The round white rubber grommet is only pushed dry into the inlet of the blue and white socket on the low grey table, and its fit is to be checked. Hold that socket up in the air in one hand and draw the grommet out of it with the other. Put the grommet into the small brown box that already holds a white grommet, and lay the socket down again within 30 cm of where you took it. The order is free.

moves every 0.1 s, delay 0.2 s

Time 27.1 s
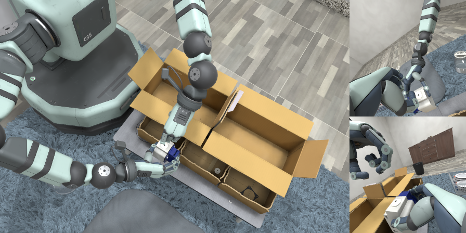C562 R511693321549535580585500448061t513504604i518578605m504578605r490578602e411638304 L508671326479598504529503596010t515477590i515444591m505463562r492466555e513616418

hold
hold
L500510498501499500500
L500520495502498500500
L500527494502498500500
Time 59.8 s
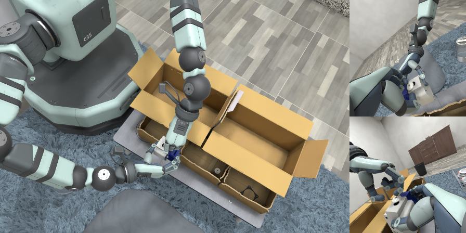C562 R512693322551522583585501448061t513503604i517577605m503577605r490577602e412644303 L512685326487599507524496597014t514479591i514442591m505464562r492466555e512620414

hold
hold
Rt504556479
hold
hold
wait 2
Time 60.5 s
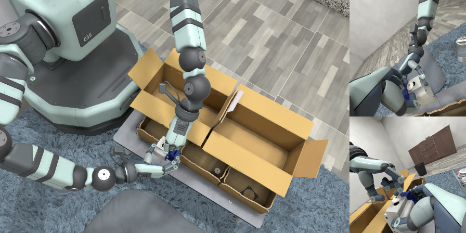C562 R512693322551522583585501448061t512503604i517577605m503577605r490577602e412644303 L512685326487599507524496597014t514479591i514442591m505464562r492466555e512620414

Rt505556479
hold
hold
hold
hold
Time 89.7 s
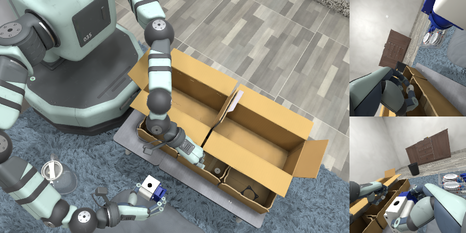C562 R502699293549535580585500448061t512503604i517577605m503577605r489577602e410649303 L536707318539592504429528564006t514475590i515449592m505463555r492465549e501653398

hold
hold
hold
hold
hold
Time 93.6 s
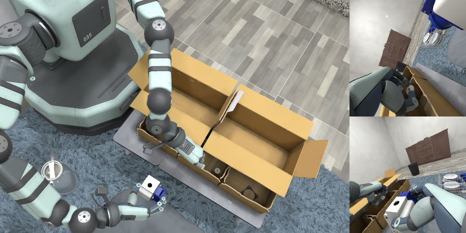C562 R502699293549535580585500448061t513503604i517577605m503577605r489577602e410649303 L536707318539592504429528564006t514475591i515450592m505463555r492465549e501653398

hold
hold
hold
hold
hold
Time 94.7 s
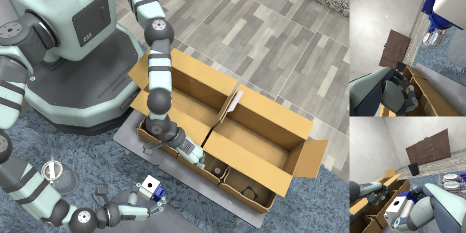C562 R502699293549535580585500448061t512503604i517577605m503577605r489578602e410649303 L536707318539592504429528564006t514475591i515450592m505463555r492465549e501653398

Lt502496498i501504498
hold
Rr500491500
hold
hold
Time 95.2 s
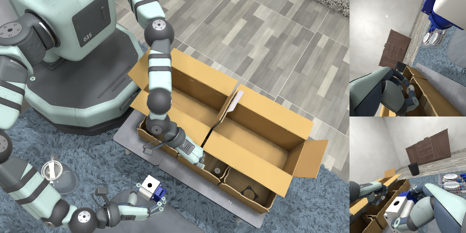C562 R502699293549535580585500448061t512503604i517577605m503577605r489577602e410649303 L536707318539592504429528564006t515475591i515450592m505463555r492465549e501653398

hold
hold
hold
hold
hold
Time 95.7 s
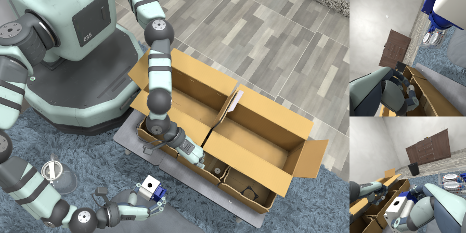C562 R502699293549535580585500448061t512503604i517577605m503577605r489577602e410649303 L536707318539592504429528564006t516475591i515450592m505463555r492465549e501653398

hold
hold
hold
Rt504556479
hold
hold
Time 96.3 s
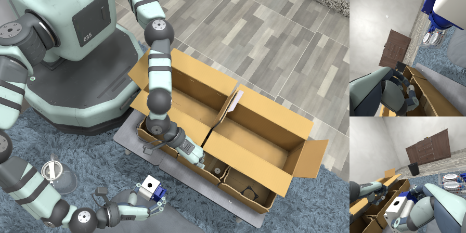C562 R502699293549535580585500448061t512503604i517577605m503577605r489578602e410649303 L536707318539592504429528564006t516475591i515450592m505463555r492465549e501653398

hold
hold
hold
Rt506556479
hold
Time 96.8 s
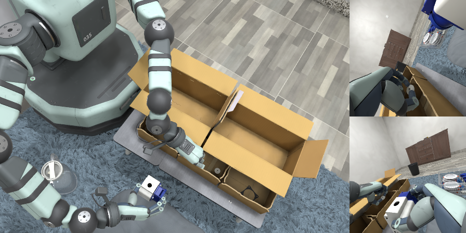C562 R502699293549535580585500448061t511503604i517577605m503577605r489578602e410649303 L536707318539592504429528564006t516475591i515450592m505463555r492465549e501653398

hold
Lt499496498
hold
hold
hold
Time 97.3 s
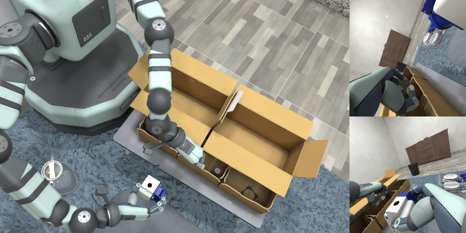C562 R502699293549535580585500448061t512503604i517577605m503577605r489578602e410649303 L536707318539592504429528564006t515475591i515450592m505463555r492465549e501653398

hold
hold
hold
hold
hold
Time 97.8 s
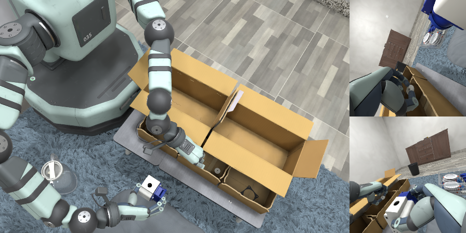C562 R502699293549534580585500448061t512503604i517577605m503577605r489578602e410649303 L536707318539592504429528564006t515475591i515450592m505463555r492465549e501653398

hold
hold
hold
hold
hold
Le504503501
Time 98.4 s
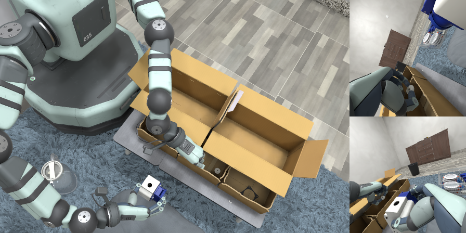C562 R502699293549534580585500448061t512503604i517577605m503577605r489578602e410649303 L536707318539592504429528564006t515475591i515450592m505463555r492465549e501653398

Le508509505
L500501501e511514507
Le511516508
Le510517508
L499500500e508519508
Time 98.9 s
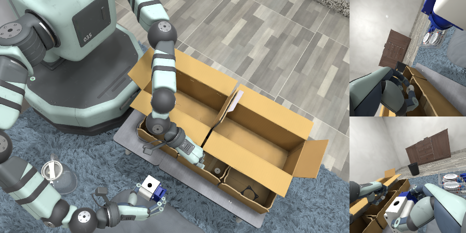C562 R502699293549535580585500448061t512503604i517577605m503577605r489578602e410649303 L536707318539592504429528564006t514475591i515450592m505463555r492465549e505659401

Le506519508
Le505517507
Rr501491500 Le504516507
L500501500499501500500e502516507
Le501515506
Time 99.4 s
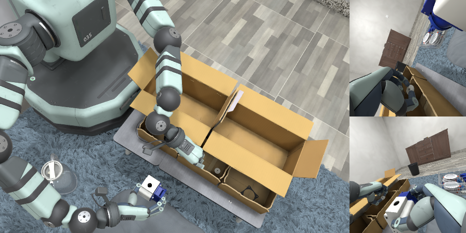C562 R502699293549535580585500448061t512503604i517577605m503577605r489578602e410649303 L536707318539592504428527564006t514475591i515450592m505463555r492465549e508670406

L500502501500500499500e499513504
L502507503503499498500e496507500
L504512505504498496500
L504515506505498495500
L504515507505498496500
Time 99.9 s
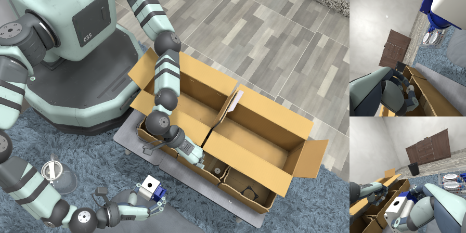C562 R502699293549535580585500448061t512503604i517577605m503577605r489578602e410649303 L537709319540591507428527564006t514475591i515450592m505463555r492465549e508675407

L505515507505498496500
L506517507505498496500
L505518506504498496500
L504516505503498497500
L502510503502499498500
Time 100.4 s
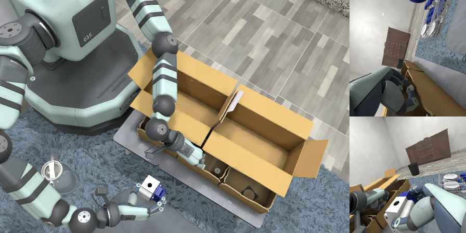C562 R502699293549535580585500448061t512503604i517577605m503577605r489578602e410649303 L540717323547587517428527564006t514475591i515450592m505463555r492465549e505676406

hold
hold
hold
hold
hold
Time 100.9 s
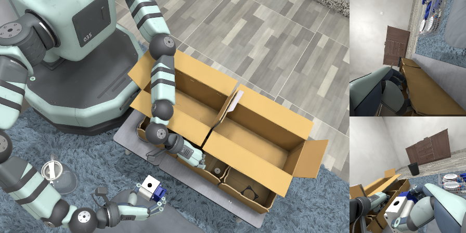C562 R502699293549535580585500448061t512503604i517577605m503577605r489578602e410649303 L541720324549585519428527564006t514475591i515450592m505463555r492465549e504676406

hold
hold
hold
hold
hold
Rr500491500
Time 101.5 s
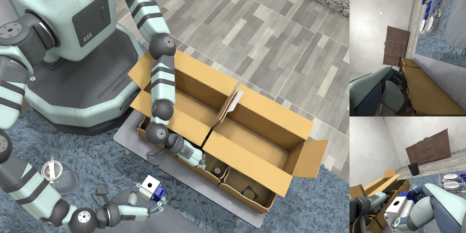C562 R502699293549535580585500448061t513503604i517577605m503577605r489578602e410649303 L541720324549585519428527564006t514475591i515450592m505463555r492465549e504676406

hold
hold
hold
hold
hold
Lt501496499
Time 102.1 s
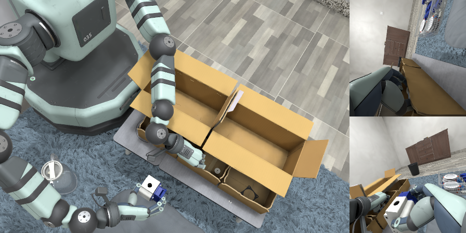C562 R502699293549535580585500448061t513503604i517577605m503577605r489577602e410649303 L541720324549585519428527564006t514475591i515450592m505463555r492465549e504676406

hold
Lt501497499i500503498
Lt500499499i500501499
Lt499500500i500499500
Lt499501500
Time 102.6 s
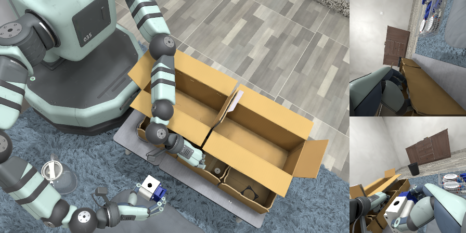C562 R502699293549535580585500448061t512503604i517577605m503577605r489577602e410649303 L541720324549585519428527564007t515475591i515450591m505463555r492465549e504676406

Li500499500
Lt500502500i500499500
Lt500503500i500497500
Lt500506500i499492500m500501502r500501502
Li499492500m500501504r500501504
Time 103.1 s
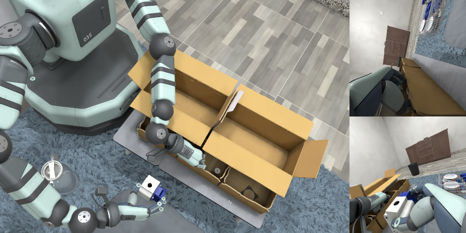C562 R502699293549535580585500448061t513503604i517577605m503577605r489577602e410649303 L541720324549585519428527564009t514477591i515448592m505463555r492465549e504676406

Lt500503500m500500505r500501505
Lm500500505
Lr500500502
hold
Lr500500501
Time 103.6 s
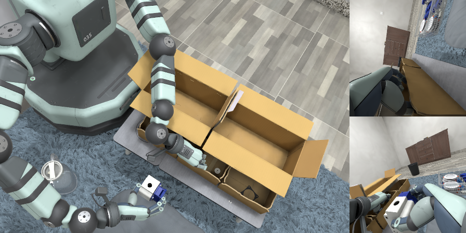C562 R502699293549535580585500448061t513503604i517577605m503577605r489577602e410649303 L541720324549585519428527564018t514482591i514440592m505463561r492466554e504676406

hold
hold
L500499500
Rr501491500 L498491498498501502500
L495481495495502504500
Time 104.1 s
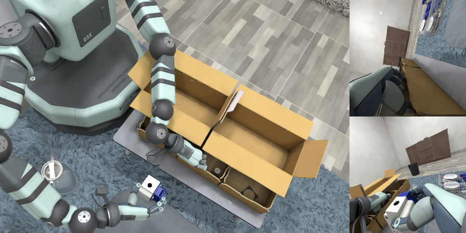C562 R502699293549535580585500448061t512503604i517577605m503577605r489577602e410649303 L541720324549585519428527564018t514482591i514440592m505463562r492466555e504676405

L493475492493503505500
L491473490491504507500
L492468492491506508500
L494461497492507508500
L495454506493508508500
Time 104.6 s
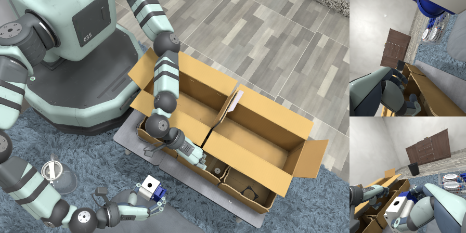C562 R502699293549534580585500448061t512503604i517577605m503577605r489578602e410649303 L537707319540592505429527565018t514482591i514440592m505463562r492466555e509675408

L495452516494508508500
L495458528495507506500
L494464537496504505500
R505502505 L496469539498502504500e486530507
R511503509 L496475534499502504500e486525507
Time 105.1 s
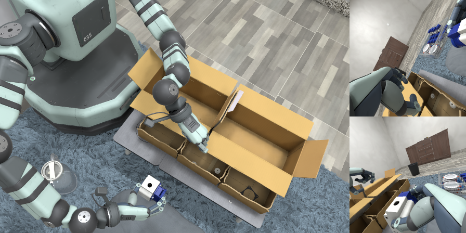C562 R502699293549534580585500448061t512503604i517577605m503577605r489578602e410649303 L534684329528596491435526571018t514482591i514440592m505463562r492466555e512683415

R517504514 L495477534499502504500e492517507
R525505520500501500500 L494473538498502504500e499507506
R532509526 L494470541499503505500e506499504
R534513528 L493470542499503505500e513491504
R530515525 L493475535499502504500e515488503
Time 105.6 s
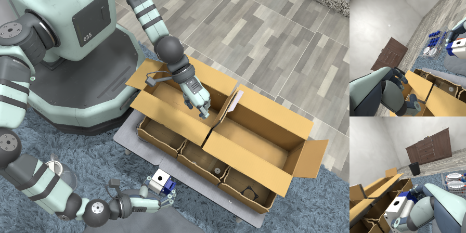C562 R513701301549534580585500447061t512503604i517577605m503577605r489578602e418650303 L531669349519597487436523573018t514482591i514440592m505463562r492466555e509692419

R517509514 L495487519e510490501
Le504494499
L500500500
Rr500491500 L500500500
hold
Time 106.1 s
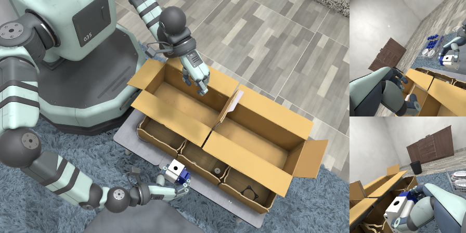C562 R521705308549534580585501447061t512503604i517577605m503577605r489578602e424652305 L529662358516598485436521574018t514482591i514440592m505463562r492466555e513690421

hold
hold
hold
hold
hold
hold
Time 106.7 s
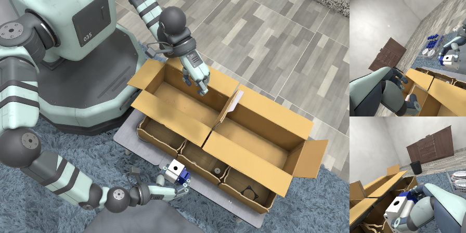C562 R521705308549534580585501447061t512503604i517577605m503577605r489577602e424652305 L529662358516598486436521574018t514482591i514440592m505463562r492466555e513689421

hold
hold
hold
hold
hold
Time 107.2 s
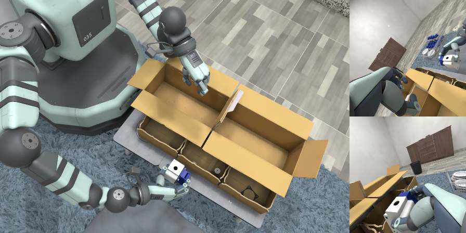C562 R521705308549534580585501447061t512503604i517577605m503577605r489577602e424652305 L529662358516598485436521574018t514482591i514440592m505463562r492466555e513689421

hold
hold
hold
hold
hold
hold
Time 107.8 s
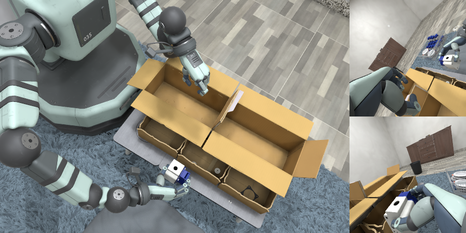C562 R521705308549534580585501447061t512503604i517577605m503577605r489577602e424652305 L529662358516598485436521574018t514482591i514440592m505463562r492466555e513689421

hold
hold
Rr501491500
hold
hold
hold
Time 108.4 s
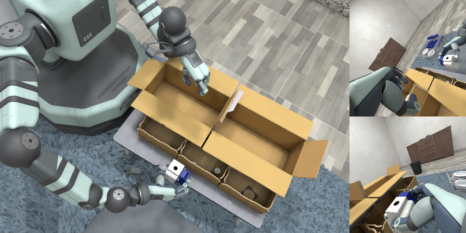C562 R521705308549534580585501447061t512503604i517577605m503577605r489578602e424652305 L529662358516598485436521574018t514482591i514440592m505463562r492466555e513689421

hold
hold
hold
hold
hold
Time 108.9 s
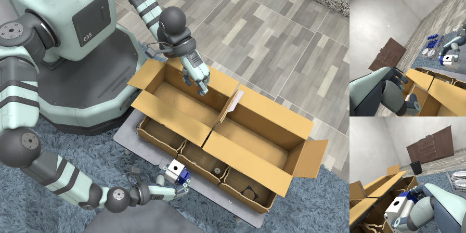C562 R521705308549534580585501447061t512503604i517577605m503577605r489578602e424652305 L529662358516598485436521574018t514482591i514440592m505463562r492466555e513689421

hold
hold
hold
hold
hold
hold
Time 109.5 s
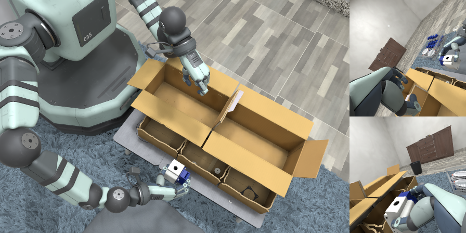C562 R521705308549534580585501447061t513503604i517577605m503577605r489578602e424652305 L529662358516598485436521574018t514482591i514440592m505463562r492466555e513689421

hold
hold
hold
hold
Rr500491500
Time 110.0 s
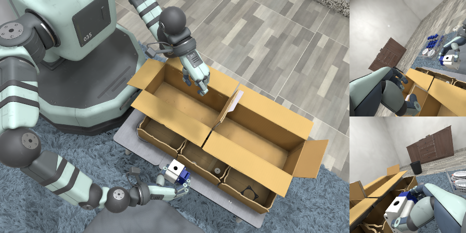C562 R521705308549534580585501447061t513503604i517577605m503577605r489577602e424652305 L529662358516598485436521574018t514482591i514440592m505463562r492466555e513689421

hold
hold
hold
hold
hold
hold
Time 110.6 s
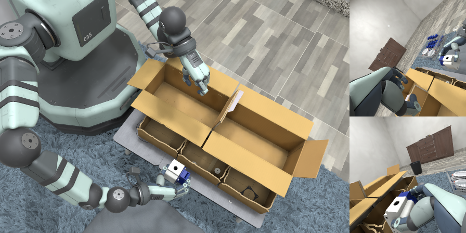C562 R521705308549534580585501447061t512503604i517577605m503577605r489577602e424652305 L529662358516598485436521574018t514482591i514440592m505463562r492466555e513689421

hold
hold
hold
hold
hold
hold
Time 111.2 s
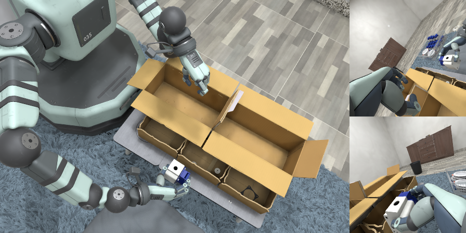C562 R521705308549534580585501447061t512503604i517577605m503577605r489577602e424652305 L529662358516598485436521574018t514482591i514440592m505463562r492466555e513689421

hold
hold
hold
hold
hold
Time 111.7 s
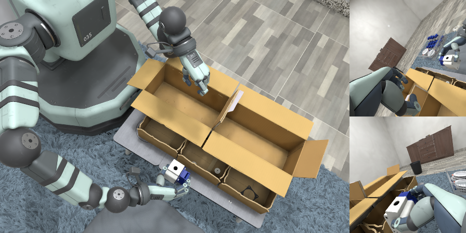C562 R521705308549534580585501447061t512503604i517577605m503577605r489577602e424652305 L529662358516598485436521574018t514482591i514440592m505463562r492466555e513689421

hold
Rr501491500
hold
hold
hold
hold
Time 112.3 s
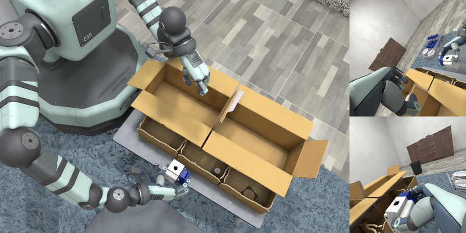C562 R521705308549534580585501447061t512503604i517577605m503577605r489577602e424652305 L529662358516598485436521574018t514482591i514440592m505463562r492466555e513689421

hold
hold
hold
hold
hold
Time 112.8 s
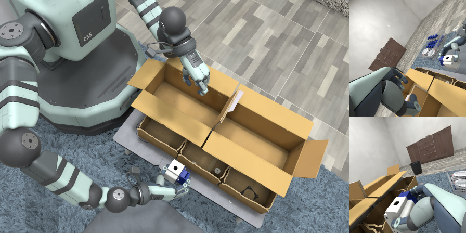C562 R521705308549534580585501447061t512503604i517577605m503577605r489578602e424652305 L529662358516598485436521574018t514482591i514440592m505463562r492466555e513689421

hold
hold
hold
hold
hold
hold
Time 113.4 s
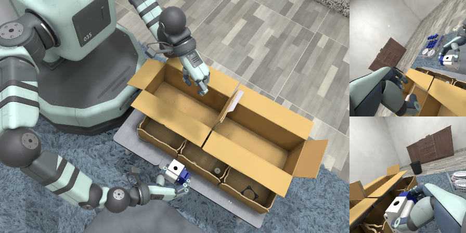C562 R521705308549534580585501447061t512503604i517577605m503577605r489578602e424652305 L529662358516598485436521574018t514482591i514440592m505463562r492466555e513689421

hold
hold
hold
Rr500491500
hold
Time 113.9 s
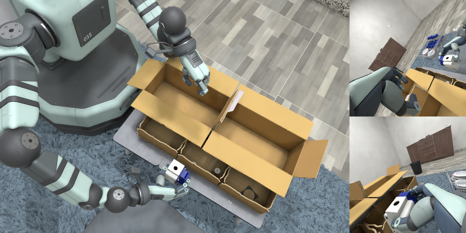C562 R521705308549534580585501447061t512503604i517577605m503577605r489578602e424652305 L529662358516598485436521574018t514482591i514440592m505463562r492466555e513689421

hold
hold
hold
hold
hold
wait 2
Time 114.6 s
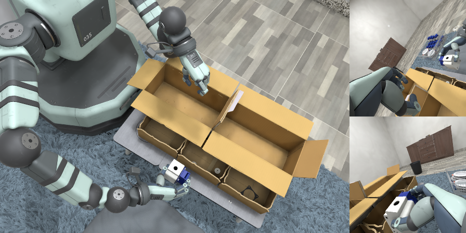C562 R521705308549534580585501447061t513503604i517577605m503577605r489577602e424652305 L529662358516598485436521574018t514482591i514440592m505463562r492466555e513689421

hold
hold
hold
hold
hold
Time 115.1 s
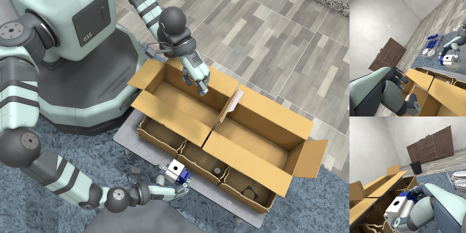C562 R521705308549534580585501447061t512503604i517577605m503577605r489577602e424652305 L529662358516598485436521574018t514482591i514440592m505463562r492466555e513689421

hold
hold
R504511506
R509522511500500501500
R511530513
R509531511499500500500r501491500
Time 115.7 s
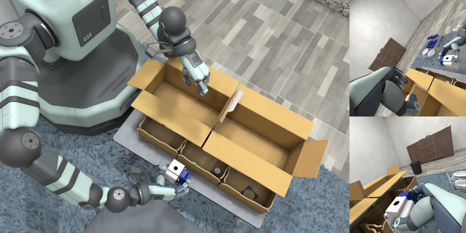C562 R523710310549534580585501447061t512503604i517577605m503577605r489577602e427655305 L529662358516598486436521574018t514482591i514440592m505463562r492466555e513689421

R506529508
R504523505
R502513503500500500500
R500505501
hold
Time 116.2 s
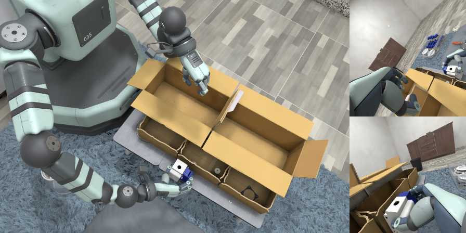C562 R526723314549535580585501448061t512503604i517577605m503577605r489577602e433666309 L529662358516598486436521574018t514482591i514440592m505463562r492466555e513689421

hold
hold
hold
hold
hold
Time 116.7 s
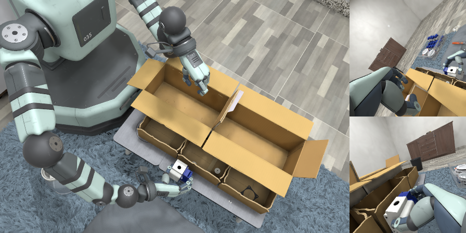C562 R526723314549535580585501448061t512503604i517577605m503577605r489577602e433666309 L529662358516598485436521574018t514482591i514440592m505463562r492466555e513689421

R500501500
R500503500
R500505501
R501505500
R501504500
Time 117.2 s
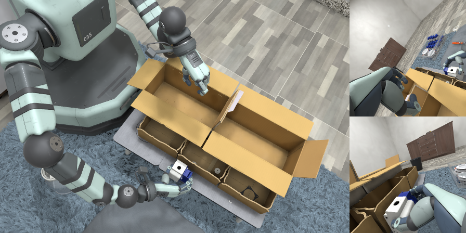C562 R526724314549535580585501448061t512503604i517577605m503577605r489577602e433667309 L529662358516598486436521574018t514482591i514440592m505463562r492466555e513689421

R500505500
R500506501r500491500
R500500500
R499500501m500482498
hold
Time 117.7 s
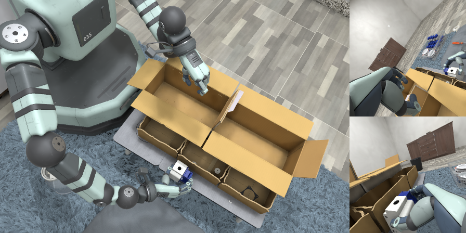C562 R526725313549535580585501448061t514503604i518577605m503577605r489577602e433668310 L529662358516598485436521574018t514482591i514440592m505463562r492466555e513689421

hold
Ri500464494
hold
hold
Rt503556479
hold
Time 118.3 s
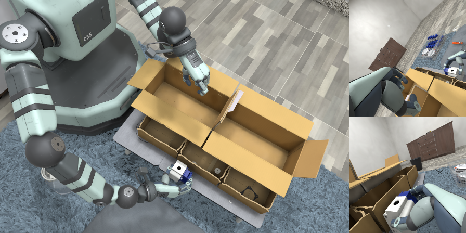C562 R526725314549535580585501447061t513503604i518577605m503577605r489577602e433668309 L529662358516598485436521574018t514482591i514440592m505463562r492466555e513689421

hold
hold
Rr501491500
Ri499465494
hold
Rr500491500
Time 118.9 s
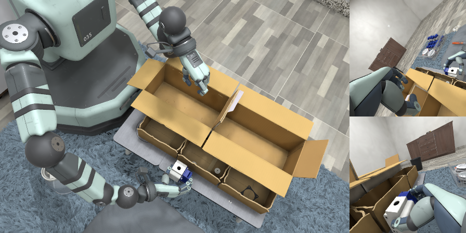C562 R526725314549535580585501448061t512503604i518577605m503577605r490578602e433668309 L529662358516598485436521574018t514482591i514440592m505463562r492466555e513689421

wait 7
Rt505556479
hold
hold
hold
hold
